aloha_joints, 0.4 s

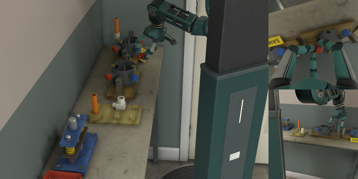R joints -34 -13 118 -22 -96 -72, 320 163 115, 15 43 -89, -33 87 36, 15, tips 0 -3 145, 20 12 152, -18 10 152. Torso joints 835. Base. Camera -1032 758 812, 80 -32 -51, -39 -92 -3
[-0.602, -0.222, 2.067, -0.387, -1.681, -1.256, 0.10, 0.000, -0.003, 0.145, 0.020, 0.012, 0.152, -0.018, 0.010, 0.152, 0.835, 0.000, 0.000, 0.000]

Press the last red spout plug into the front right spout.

[-0.604, -0.211, 1.906, -0.415, -1.534, -1.236, 0.00, 0.000, 0.003, 0.142, -0.017, -0.005, 0.127, 0.018, -0.006, 0.126, 0.835, 0.000, 0.000, 0.000]
